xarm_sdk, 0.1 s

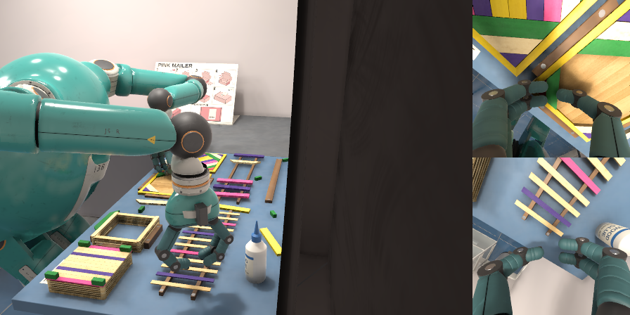R 456 -485 870, 1 1 -100, 88 47 1, 20, tips 0 -19 129, 12 18 131, -12 18 131. L 303 77 809, 0 0 -100, 56 -83 0, 12, tips 0 16 130, 12 -13 131, -12 -13 131. Base. Camera 522 -1040 1272, 1 94 -34, 100 -1 0
right.set_servo_cartesian([455.7, -484.7, 870.4, 179.2, 0.0, 118.1])
right.set_gripper_position(134)
right.move_thumb(0.0, -18.9, 129.2)
right.move_index(11.5, 18.1, 130.9)
right.move_middle(-11.5, 18.0, 131.0)
left.set_servo_cartesian([303.2, 76.6, 809.2, 179.9, 0.0, 34.1])
left.set_gripper_position(78)
left.move_thumb(0.0, 15.9, 130.0)
left.move_index(11.5, -12.7, 130.6)
left.move_middle(-11.5, -12.7, 130.6)
base.move(0.0, 0.0, 0.0)

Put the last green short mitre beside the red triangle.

right.set_servo_cartesian([455.7, -484.5, 870.5, 179.2, 0.0, 118.2])
right.set_gripper_position(135)
right.move_thumb(0.0, -19.1, 129.3)
right.move_index(11.5, 17.5, 130.9)
right.move_middle(-11.5, 18.1, 130.9)
left.set_servo_cartesian([302.9, 77.1, 808.3, 179.9, 0.0, 34.1])
left.set_gripper_position(92)
left.move_thumb(0.0, 17.9, 130.0)
left.move_index(11.5, -14.7, 130.6)
left.move_middle(-11.5, -14.7, 130.6)
base.move(-0.1, -0.1, 0.0)
